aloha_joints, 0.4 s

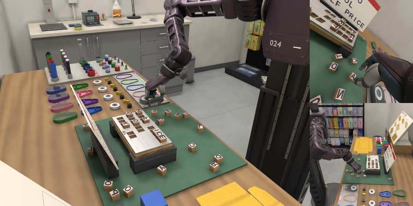R joints 62 86 -106 132 13 -65 105, 342 -336 64, 0 0 -100, 87 -49 0, 15, tips 13 20 105, 13 59 106, 6 37 62, -8 34 55, -18 33 50. Torso joints 745. Base. Camera 867 297 491, -57 -68 -46, -77 64 0
[1.080, 1.494, -1.855, 2.312, 0.235, -1.129, 1.840, 0.18, 0.013, 0.020, 0.105, 0.013, 0.059, 0.106, 0.006, 0.037, 0.062, -0.008, 0.034, 0.055, -0.018, 0.033, 0.050, 0.745, 0.000, 0.000, 0.000]

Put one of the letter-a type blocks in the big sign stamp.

[1.187, 1.444, -1.989, 2.300, 0.239, -1.202, 1.963, 0.19, 0.013, 0.020, 0.105, 0.013, 0.058, 0.106, 0.005, 0.037, 0.062, -0.008, 0.034, 0.055, -0.018, 0.033, 0.050, 0.745, 0.000, 0.000, 0.000]
